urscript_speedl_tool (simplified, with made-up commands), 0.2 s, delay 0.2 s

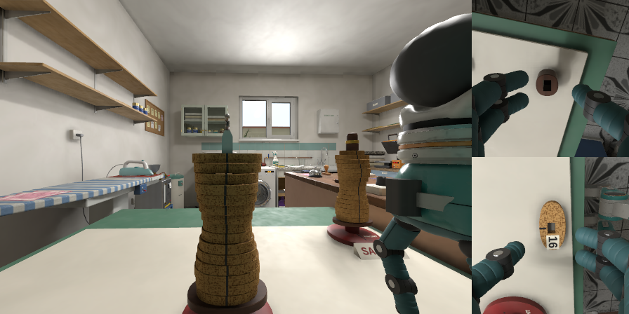R 180 152 144, -3 100 -2, -1 -2 -100, 46, tips 0 -32 145, 12 31 147, -12 31 146. L -413 162 126, 1 100 -1, -99 1 -17, 40, tips 0 29 146, 12 -28 146, -12 -28 146. Base. Head -1 0. Camera 233, 0 0 100, 100 0 0

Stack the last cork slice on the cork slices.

right: speedl(in_tool([0.002, 0.004, -0.002, 0.00, 0.00, 0.00]), a=5)
right: rq_move(162)
right: set_thumb([0.000, 0.000, 0.000])
right: set_index([0.000, 0.000, 0.000])
right: set_middle([0.000, 0.000, 0.000])
left: speedl(in_tool([0.000, 0.000, 0.000, 0.00, 0.00, 0.00]), a=5)
left: rq_move(174)
left: set_thumb([0.000, 0.000, 0.000])
left: set_index([0.000, 0.000, 0.000])
left: set_middle([0.000, 0.000, 0.000])
set_base([0.000, 0.000, 0.00])
set_head([0.00, 0.00])
